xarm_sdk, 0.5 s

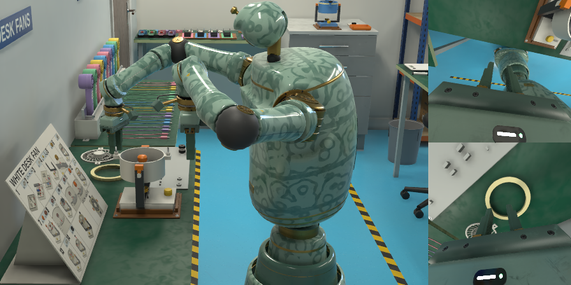R 551 -311 84, 0 0 -100, 53 85 0, 30. L 367 184 242, -1 -1 -100, -18 -98 1, 26. Base. Camera 577 1683 807, -17 -93 -33, -98 17 1
right.set_servo_cartesian([550.9, -311.1, 83.9, -179.9, 0.1, 147.8])
right.set_gripper_position(230)
left.set_servo_cartesian([366.9, 183.8, 241.9, 179.5, 0.3, -10.5])
left.set_gripper_position(202)
base.move(0.0, 0.0, 0.0)

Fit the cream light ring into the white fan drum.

right.set_servo_cartesian([547.7, -354.3, 44.1, -180.2, 0.3, 154.6])
left.set_servo_cartesian([367.0, 183.8, 241.8, 179.6, 0.4, -10.4])
base.move(0.0, 0.1, 0.0)
